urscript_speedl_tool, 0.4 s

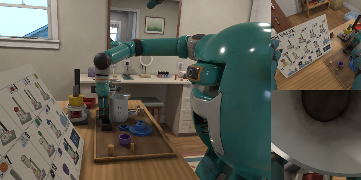R -133 306 789, 0 100 0, 31 0 -95, 30, tips 0 -25 146, 12 22 147, -12 22 147. L 3 -93 364, -77 56 32, 41 4 91, 126, tips 0 75 145, 12 -74 147, -12 -74 147. Base. Camera 333, 1 23 97, 100 -5 0

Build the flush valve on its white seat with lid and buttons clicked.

speedl(in_tool([-0.004, 0.002, -0.071, 0.00, 0.00, 0.04]), a=5) # right
rq_move(227) # right
set_thumb([0.000, 0.008, -0.006]) # right
set_index([0.000, -0.007, -0.002]) # right
set_middle([0.000, -0.004, -0.004]) # right
speedl(in_tool([0.000, 0.000, 0.000, 0.00, 0.00, 0.00]), a=5) # left
rq_move(0) # left
set_thumb([0.000, 0.000, 0.000]) # left
set_index([0.000, 0.000, 0.000]) # left
set_middle([0.000, 0.000, 0.000]) # left
set_base([0.000, 0.000, 0.000])
